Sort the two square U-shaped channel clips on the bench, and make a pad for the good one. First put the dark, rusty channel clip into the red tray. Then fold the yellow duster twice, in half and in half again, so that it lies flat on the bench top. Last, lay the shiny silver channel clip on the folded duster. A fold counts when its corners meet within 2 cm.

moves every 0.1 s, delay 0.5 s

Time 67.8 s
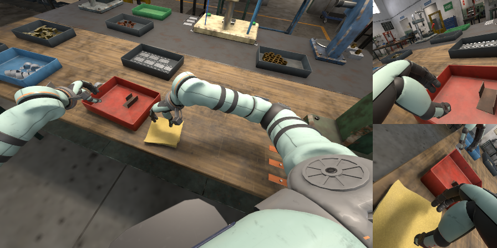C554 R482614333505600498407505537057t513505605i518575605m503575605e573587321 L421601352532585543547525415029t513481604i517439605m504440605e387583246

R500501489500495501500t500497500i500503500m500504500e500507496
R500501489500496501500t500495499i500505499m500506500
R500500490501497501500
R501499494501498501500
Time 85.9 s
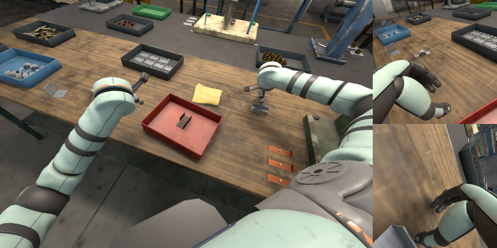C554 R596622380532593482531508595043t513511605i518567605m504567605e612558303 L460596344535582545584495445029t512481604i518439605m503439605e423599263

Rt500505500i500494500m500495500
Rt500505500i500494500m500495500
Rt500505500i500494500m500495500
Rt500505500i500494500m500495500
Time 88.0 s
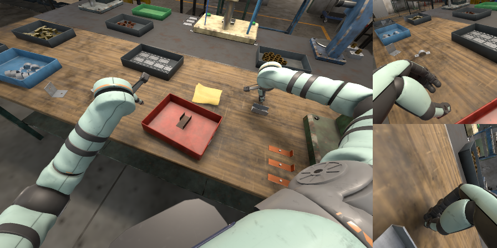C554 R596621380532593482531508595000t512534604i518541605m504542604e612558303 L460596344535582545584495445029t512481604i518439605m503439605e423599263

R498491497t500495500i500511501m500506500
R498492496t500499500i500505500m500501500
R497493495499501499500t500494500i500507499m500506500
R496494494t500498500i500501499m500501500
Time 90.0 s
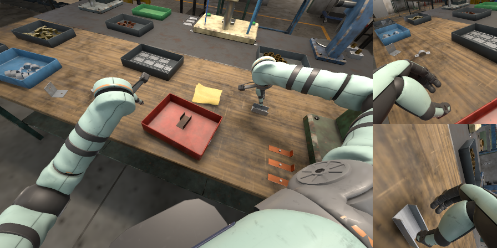C554 R588614369536589473536513592049t512509605i518570605m503570606e612553304 L460596344535582545584495445029t512481604i518439605m503439605e423599263

R504508495t500502500i500499500m500499500
R504510494t500501500
R504510494
R504510494
R505509495500499500500
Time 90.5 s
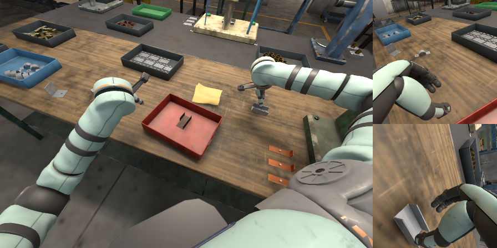C554 R588615368537589473536513592051t513508605i518571605m503571605e612553303 L460596344535582545584494445029t512481604i518439605m503439605e423599263

R503505496
R501500498500500500500
R499498499
Rt500502500i500497500m500497500
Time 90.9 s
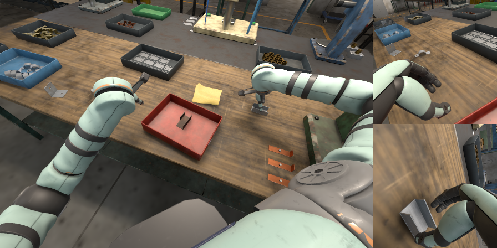C554 R590620366537589473536513592049t513508605i518570605m503571605e613554302 L460596344535582545584495445029t512481604i518439605m503439605e423599263

Rt500505500i500495500m500495500
Ri500495500m500495500
Rt500504500i500495500m500495500
Rt500504500i500495500m500495500
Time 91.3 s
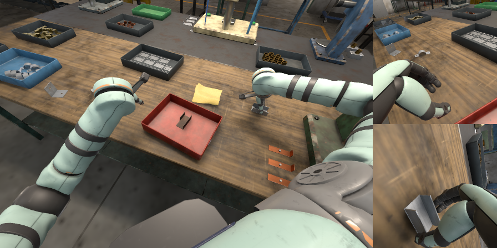C554 R591622366537589473536514592049t513508605i518570605m503571605e613555302 L460596344535582545584495445029t512481604i518439605m503439605e423599263

Rt500504500i500495500m500494500
Rt500504500i500495500m500494500
Rt500499500i500499500m500494500
Rt500504499i500497499m500499499
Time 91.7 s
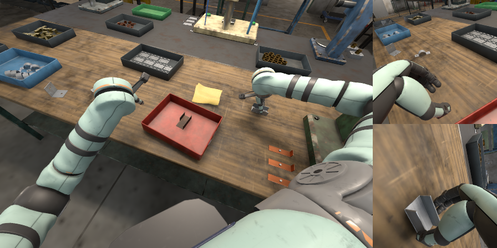C554 R591622366537589473536514592040t513513605i518565605m503565606e613555302 L460596344535582545584495445029t512481604i518439605m503439605e423599263

Rt501512498i500494499m500498499
Rt501518496i500491498m500497498
Rt501518496i500490497m500495498
Ri500488497m500494498
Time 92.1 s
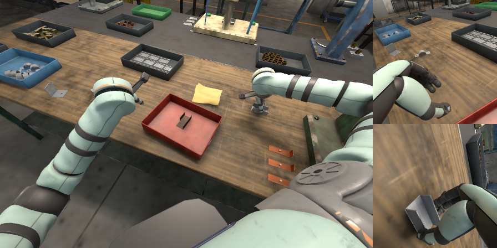C554 R591622366537589473536514592034t513514605i518561606m503559606e613555302 L460596344535582545584495445029t512481604i518439605m503439605e423599263

Rm500493498
hold
hold
R500488498
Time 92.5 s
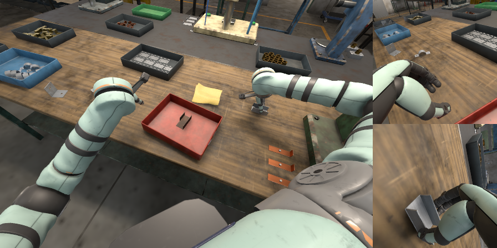C554 R591622366537589473536514592031t513516604i518560605m503560605e613555302 L460596344535582545584495445029t512481604i518439605m503439605e423599263

R498477499
R493469501
R485467504500499500500
R472475509500497500500
R461486514500496500500
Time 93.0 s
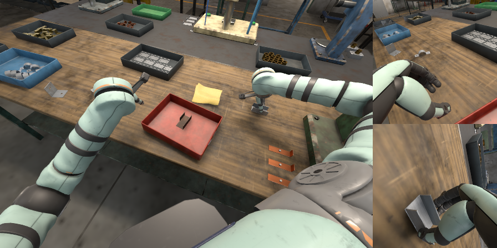C554 R591622366537589473536514592031t513516604i518560605m503559605e613553301 L460596344535582545584495445029t512481604i518439605m503439605e423599263

R455494516500496500500
R454498516500495500500
R454498516500495500500
R454497515501496500500
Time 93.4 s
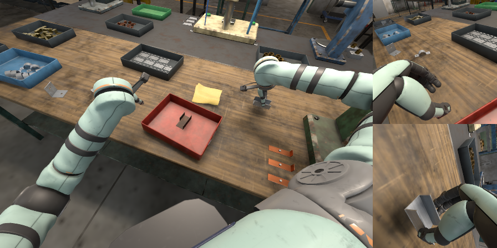C554 R586610368537589473534513593031t513516604i518560605m503559605e611552305 L460596344535582545584495445029t512481604i518439605m503439605e423599263

R454498515501495500500
R454498515500495500500
R455498515500495500500
R456499515501496500500
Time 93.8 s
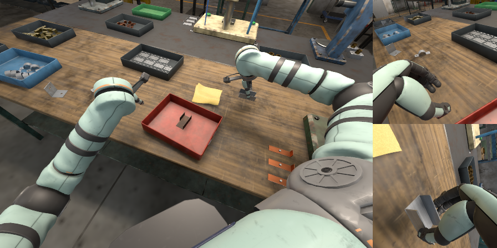C554 R567608375539589475528514595031t513516604i518560605m503559605e599562316 L460596344535582545584495445029t512481604i518439605m503439605e423599263

R460504513501496500500
R467509510501496501500
R480514506
R493515502
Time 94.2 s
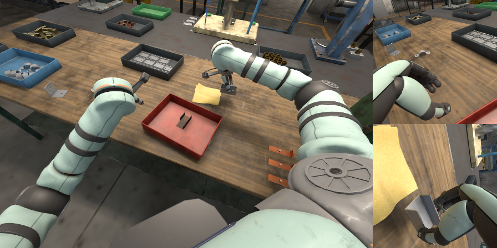C554 R547608383541589478521514597031t513516604i518560605m503559605e582567325 L460596344535582545584495445029t512481604i518439605m503439605e423599263

R500510499
hold
hold
R499498498
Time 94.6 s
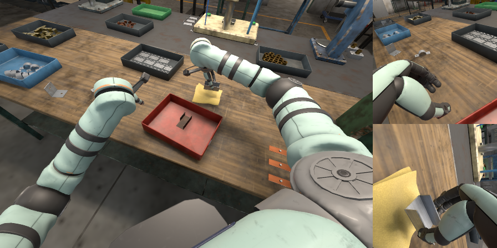C554 R531611389542589480516514598031t513516604i518560605m503559605e569571329 L460596344535582545584494445029t512481604i518439605m503439605e424599263

hold
R499501498
R499504498
R498506499
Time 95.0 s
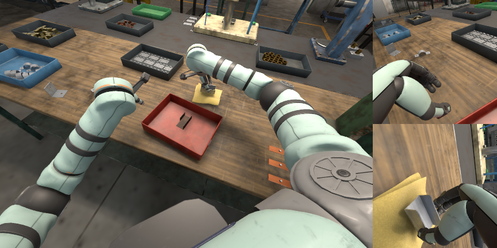C554 R531615389541589481516514598031t513516604i518560605m503559605e568572328 L460596344535582545584495445029t512481604i518439605m503439605e423599263

R498506499
R498506498
R499505498t501513498i499491498m500495499
R499502498t500504500i500497500m500498500
